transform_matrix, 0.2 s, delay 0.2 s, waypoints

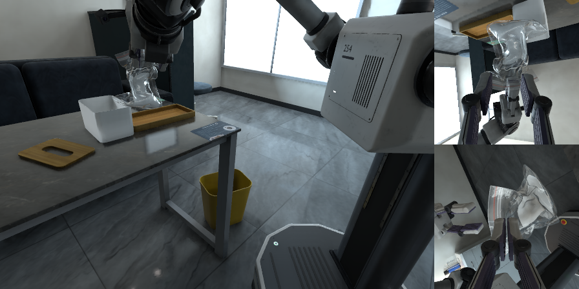R 652 -41 1041, -13 76 -63, 9 -63 -77, 2. L 597 76 1036, 33 -79 -53, 94 30 14, 35. Camera 479 547 1096, -3 -89 -45, -100 2 4
right matrix: 0.988 0.094 -0.126 0.652 0.157 -0.625 0.764 -0.041 -0.007 -0.775 -0.632 1.041; gripper: 0.002
left matrix: -0.044 0.944 0.326 0.597 0.543 0.297 -0.785 0.076 -0.838 0.143 -0.526 1.036; gripper: 0.035

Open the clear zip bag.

right matrix: 0.985 -0.109 0.131 0.711 -0.170 -0.615 0.770 -0.006 -0.003 -0.781 -0.625 0.998; gripper: 0.000
left matrix: 0.047 0.923 0.383 0.626 0.761 0.215 -0.612 0.145 -0.647 0.320 -0.692 1.008
